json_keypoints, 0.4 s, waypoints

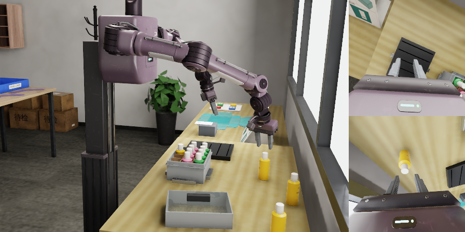R 627 32 153, 13 32 -94, -91 41 1, 42. L 369 365 207, 32 10 -94, 33 -95 1, 35. Base. Camera 621 -1544 624, -23 95 -23, 97 24 2
{"right": {"points": [611.1, -5.6, 266.1, 655.1, 19.9, 153.1, 598.6, 45.0, 153.6]}, "left": {"points": [329.7, 352.3, 320.3, 377.5, 338.7, 207.7, 359.6, 390.4, 207.2]}, "base": [0.0, 0.0, 0.000]}

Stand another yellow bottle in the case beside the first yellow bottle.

{"right": {"points": [613.9, -6.3, 261.5, 659.0, 18.5, 148.8, 602.9, 44.5, 149.0]}, "left": {"points": [328.9, 351.4, 320.6, 376.8, 338.0, 208.0, 359.0, 389.8, 207.6]}, "base": [-0.1, -0.1, 0.000]}
